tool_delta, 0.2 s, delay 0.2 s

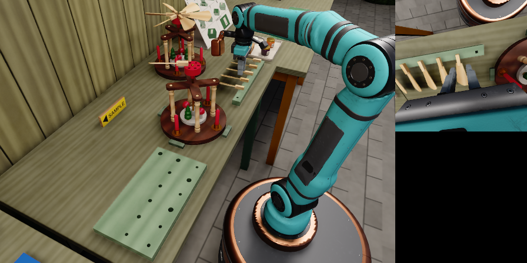R 182 618 1031, 3 100 -2, -38 0 -92, 24. Camera 742, 0 68 73, 100 0 0

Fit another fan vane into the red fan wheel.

R504488568500500506500
